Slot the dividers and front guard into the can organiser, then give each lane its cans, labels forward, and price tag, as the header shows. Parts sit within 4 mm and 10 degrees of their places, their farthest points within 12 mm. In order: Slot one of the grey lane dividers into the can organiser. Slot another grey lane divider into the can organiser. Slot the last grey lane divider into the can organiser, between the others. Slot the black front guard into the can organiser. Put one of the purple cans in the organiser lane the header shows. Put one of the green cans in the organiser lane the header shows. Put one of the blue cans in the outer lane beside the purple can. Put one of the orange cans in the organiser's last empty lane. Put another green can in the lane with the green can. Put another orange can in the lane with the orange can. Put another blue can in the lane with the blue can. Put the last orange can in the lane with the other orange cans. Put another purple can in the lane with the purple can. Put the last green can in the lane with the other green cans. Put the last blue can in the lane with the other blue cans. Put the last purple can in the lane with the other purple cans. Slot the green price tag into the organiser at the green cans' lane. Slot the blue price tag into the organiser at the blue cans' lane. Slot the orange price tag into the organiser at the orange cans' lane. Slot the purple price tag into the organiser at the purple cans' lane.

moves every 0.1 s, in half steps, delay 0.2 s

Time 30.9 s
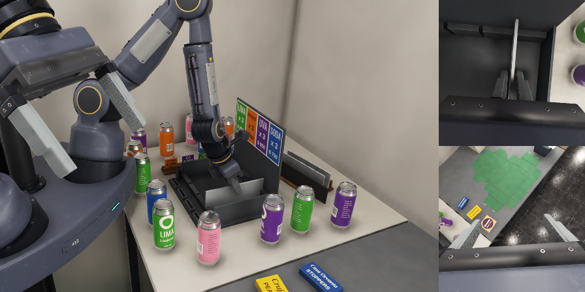C526 R471542338557579477462500408110e361499365 L519642472538591518543500410014e483515479

L500398500
L501388501
L504386498
L506388497
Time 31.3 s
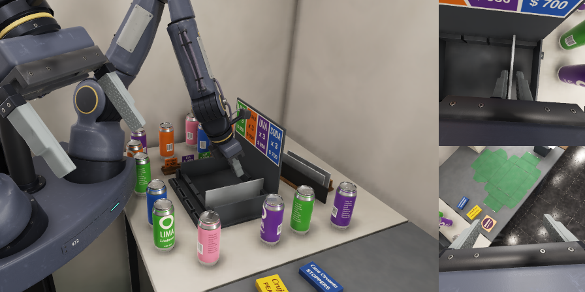C526 R471542338557579477462500408110e361499365 L519625472538591518543500410014e469504482

L513388493500504503500
L519390488500510503500
L533396482499516504500
L546408475497522506500
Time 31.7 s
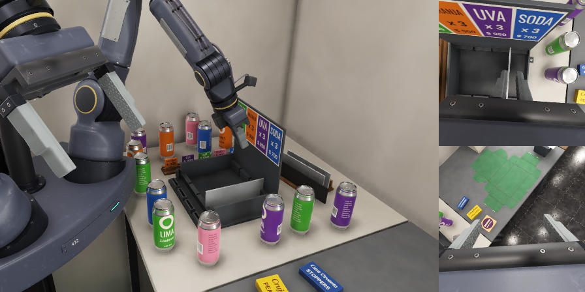C526 R471541338557579477462500408110e361499365 L521602471538591517541500409014e450498492

L565434466497526509500
L582458457497530509500
L593490453499534510500
L595514455499536510500
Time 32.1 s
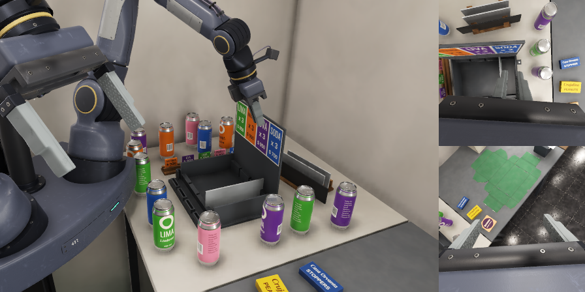C526 R471541338557579477462500408110e361499365 L532585465536593509526500403014e447498494

L594534462499538510500
L595544472499540510500
L589550499500540511500
L580552526500542511500
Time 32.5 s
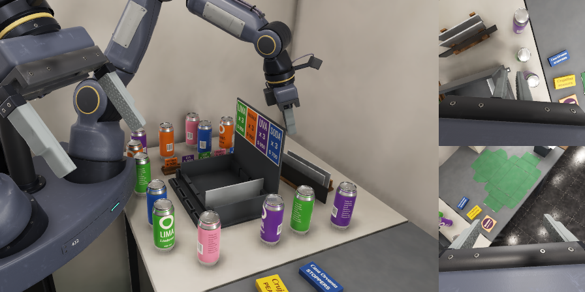C526 R471542338557579477462500408110e361499365 L551589456529596500501500400014e465503487

L561548560500542511500
L543544582503542511500
L523536598505542510500
L510532606505542510500
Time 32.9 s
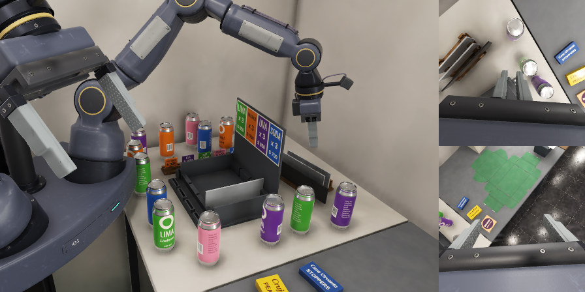C526 R471542338557579477462500408110e361499365 L567599463519598493472499404014e482515486

L500530610505542510500
L498530608507540510500
L496534609509538508500
L496542606509538508500
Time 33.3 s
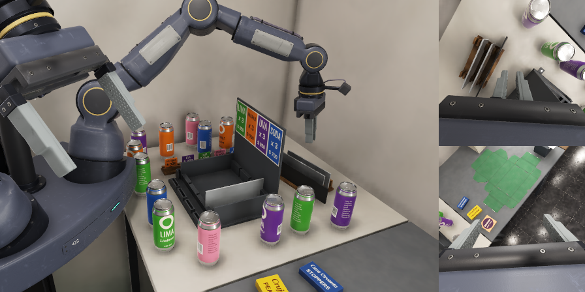C526 R471541338557579477462500408110e361499365 L569606484510599492446499416014e488524495

L496554598507534507500
L494564591507532507500
L495574572506526505500
L496578551506522503500
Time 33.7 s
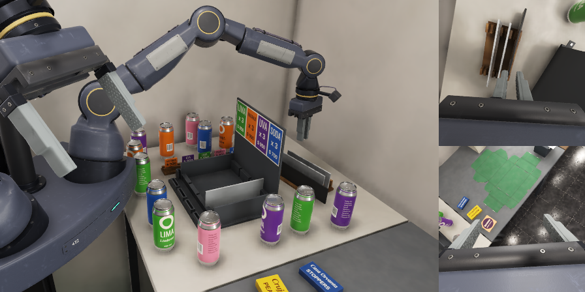C526 R471541338557579477462500408110e361499365 L569616505502600496426499432014e492533503

L498566528504514501500
L499546513503508500500
L497522503
hold
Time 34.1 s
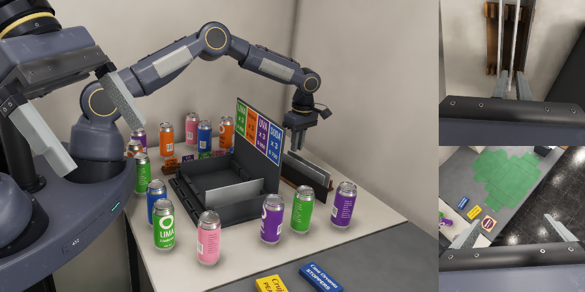C526 R471541338557579477462500408110e361499365 L569631515499600499418499443014e496543507

hold
hold
L504508490
L511522480
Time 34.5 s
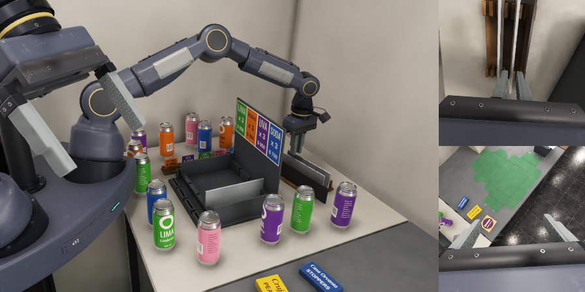C526 R471541338557579477462500408110e361499365 L568633515500600499417499444014e496545507

L517540467503500500500
L521548460
L517546467
L509536484
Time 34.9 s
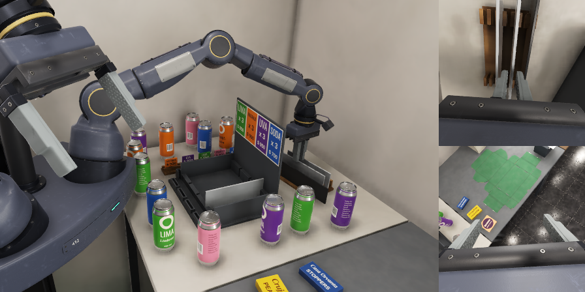C526 R471541338557579477462500408110e361499365 L571639511499600500417500444014e499548505

L503518494
hold
hold
hold
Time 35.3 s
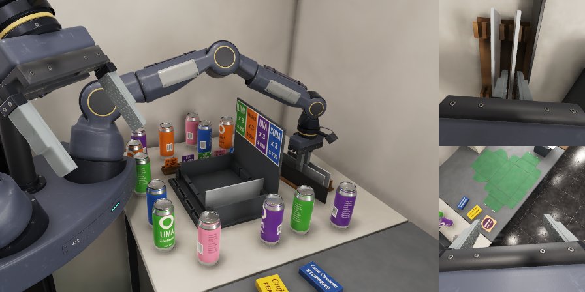C526 R471541338557579477462500408110e361499365 L573645507499600500417500444014e502554502

L497498500500500500486
hold
hold
hold
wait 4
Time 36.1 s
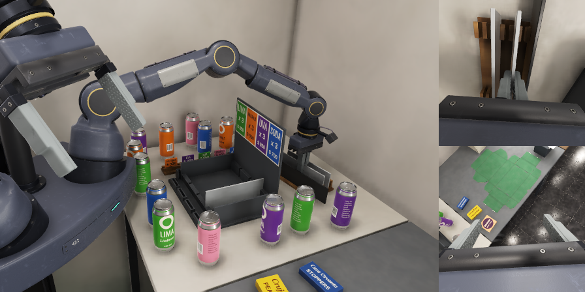C526 R471541338557579477462500408110e361499365 L573645507500600500417500444004e502554502

L499496499
L499482499
L499462499
L497430500
L497406500
L497388500
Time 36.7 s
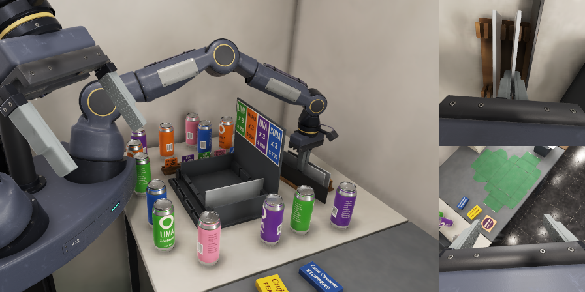C526 R472541338557579477462500408110e361499365 L574642507500600500417500444004e502552502

L499382499
L497378500
L496380499
L493382499
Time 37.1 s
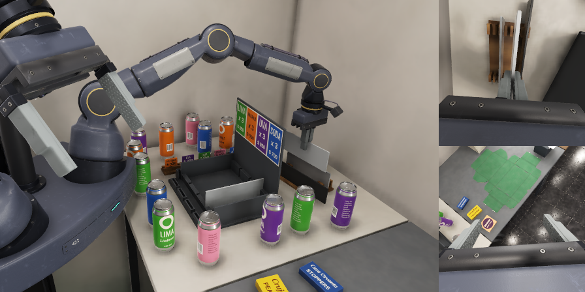C526 R471541338557579477462500408110e361499365 L573621507500600500417500444004e498542501

L490378499
L483384498
L477384495
L466386493
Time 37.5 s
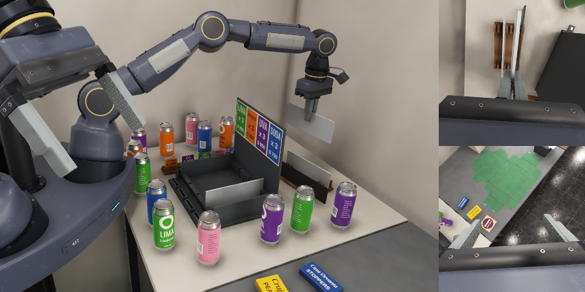C526 R471541338557579477462500408110e361499365 L573597507500600500417500444004e495535499

L453392491
L435412488
L417434483e417424518
L399462479
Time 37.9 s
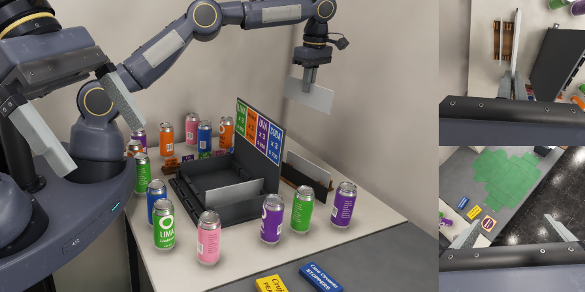C526 R471541338557579477462500408110e361499365 L567574506500600500417500444004e489526497

L386484478
L383500478499494501500
L383502478499488501500
L381502484499476501500
